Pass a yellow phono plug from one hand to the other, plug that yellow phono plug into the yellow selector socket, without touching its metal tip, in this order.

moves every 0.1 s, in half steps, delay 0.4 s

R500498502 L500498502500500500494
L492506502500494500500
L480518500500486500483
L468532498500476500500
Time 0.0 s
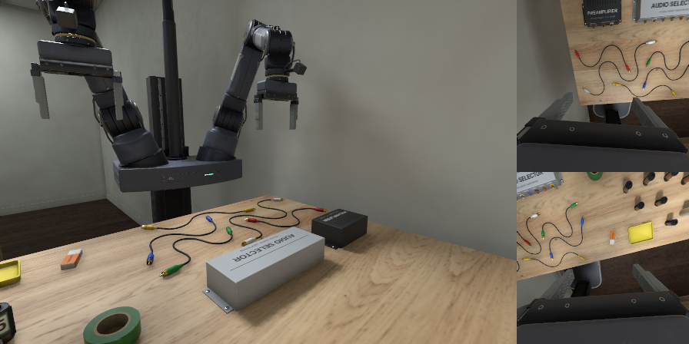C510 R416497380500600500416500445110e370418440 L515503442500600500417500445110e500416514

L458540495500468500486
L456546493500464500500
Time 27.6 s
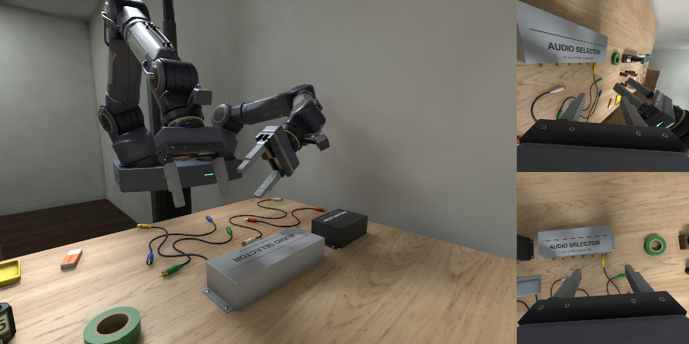C510 R478533360526592472427500432081e420435426 L497530381441559445457419460065e540477489

done
